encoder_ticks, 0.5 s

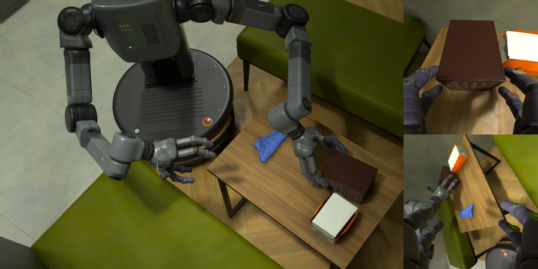R joints 50 9 -34 81 -106 86 -57, 625 174 709, -2 76 -65, 20 -63 -75, 119, tips 22 -69 176, 22 69 176, -22 69 176, -22 -69 176. L joints -6 66 9 105 -153 78 -26, 614 611 542, 41 56 -71, 80 -60 -1, 125, tips 22 74 177, 22 -70 177, -22 -70 177, -22 70 177. Torso joints 258. Camera 1348 350 2077, -52 -10 -85, 5 99 -15
2620,2147,1665,2967,845,3028,1399,119,22,-69,176,22,69,176,-22,69,176,-22,-69,176,1981,2794,2153,3240,309,2938,1752,125,22,74,177,22,-70,177,-22,-70,177,-22,70,177,258

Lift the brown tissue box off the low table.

2620,2147,1665,2966,845,3028,1398,119,22,-69,176,22,69,176,-22,69,176,-22,-69,176,2008,2781,2121,3196,297,2901,1739,126,22,72,176,22,-73,176,-22,-73,176,-22,73,175,258
